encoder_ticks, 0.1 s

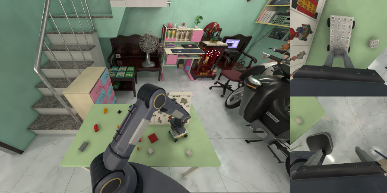R joints 10 -17 -26 115 -25 70 -24, 221 -441 1015, 0 1 -100, -10 -99 -1, 110. L joints -30 60 -4 88 -21 44 0, 470 -29 797, 0 0 -100, -69 -72 0, 31. Torso joints 485. Base. Camera 47 32 1505, 67 30 -68, 40 -91 0
2160,1857,1747,3351,1767,2844,1778,110,1709,2729,2003,3044,1813,2549,2051,31,485,0,0,2048

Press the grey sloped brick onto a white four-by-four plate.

2159,1857,1747,3350,1768,2845,1779,110,1712,2739,2002,3045,1812,2538,2052,20,484,0,0,2048
